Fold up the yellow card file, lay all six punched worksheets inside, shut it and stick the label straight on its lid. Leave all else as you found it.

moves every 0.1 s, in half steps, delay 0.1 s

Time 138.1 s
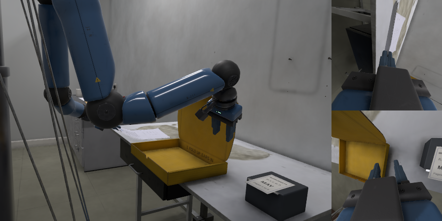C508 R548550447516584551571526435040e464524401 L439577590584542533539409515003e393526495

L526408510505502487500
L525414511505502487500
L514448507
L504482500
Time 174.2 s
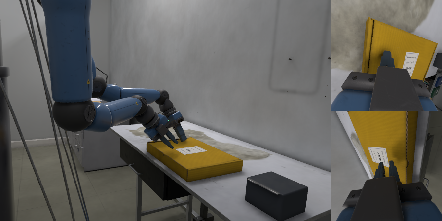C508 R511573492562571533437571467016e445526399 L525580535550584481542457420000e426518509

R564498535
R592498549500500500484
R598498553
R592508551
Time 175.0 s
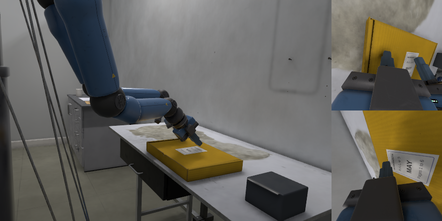C508 R541578509563571533437571467000e462520424 L525580535550584481542457420000e426518509

R475516487
R455510478
R451510473
R451510473
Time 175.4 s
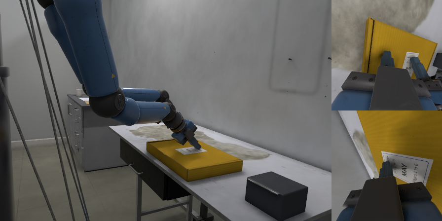C508 R535579506563570534438572468000e457523418 L525580535550584481542457420000e426518509

R452510475
R454508474
R454508474
R463508481
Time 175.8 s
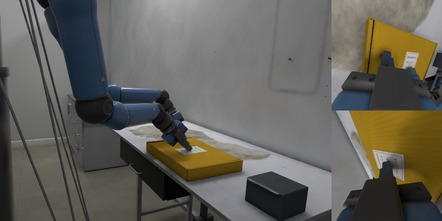C508 R525580500563570534438572468000e451525410 L525580535550584481542457420000e426518509

hold
hold
hold
R499482498
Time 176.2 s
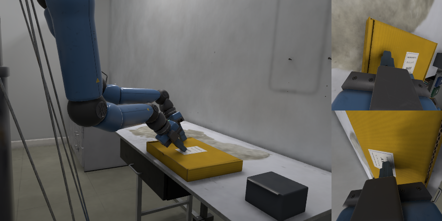C508 R522580499563570533438572467000e450525409 L525580535550584481542457420000e426518509

R500458496497500503524 L499516498
R512448473496500506500 L500490500
R523452444495500509540 L496460502501500502531
R527452431496500511540 L480440515
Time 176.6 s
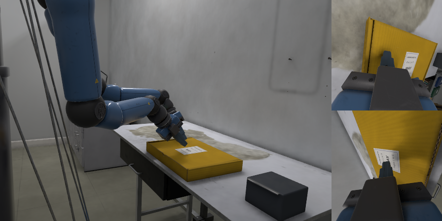C508 R524571494561573532436569466000e449526404 L525578535549585481542457420000e425519508

R526450430496500511540 L458436529500502500540
R524450430495500509540 L449438538500502500540
R525452432493500510540 L448442540500500500540
R528452433493502510540 L450444540500500500540
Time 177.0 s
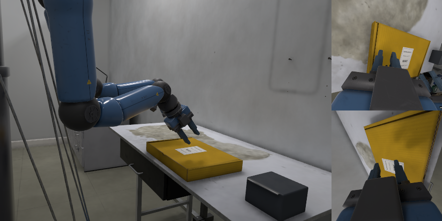C508 R529560478555578530431562463055e447526400 L516564541549585481542458420038e419520509

R525456437495502509532 L455448537500500500540
R515474460 L472468521500500500535
R505492487498500501500 L492488506
hold
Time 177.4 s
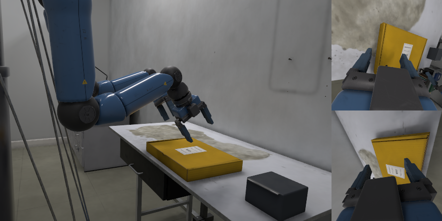C508 R533552468551582527427558462094e447526399 L508555547550585481542457420094e417521510

hold
hold
hold
R499500498
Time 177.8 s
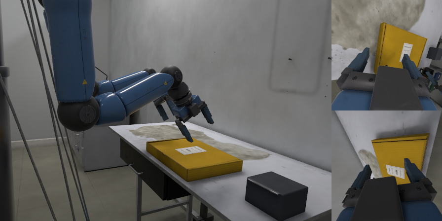C508 R533553468551582527428557462094e447526399 L508555547550585481542457420094e417521510

R497500497
hold
hold
hold
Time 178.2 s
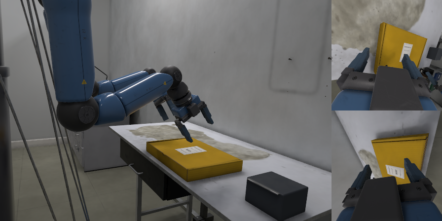C508 R533552468551582527428558462094e447526399 L508555547550585481542457420094e417521510

hold
hold
hold
hold
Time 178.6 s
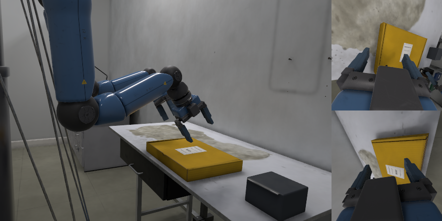C508 R533553468551582527428557462094e447526399 L508555547550585481542457420094e417521510

hold
hold
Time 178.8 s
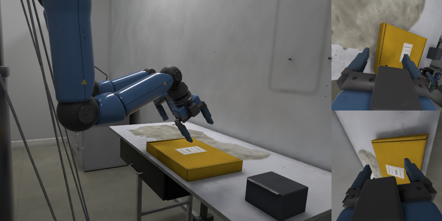C508 R533553468551582527428557462094e447526399 L508555547550585481542457420094e417521510

hold
hold
hold
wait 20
R500498500
done
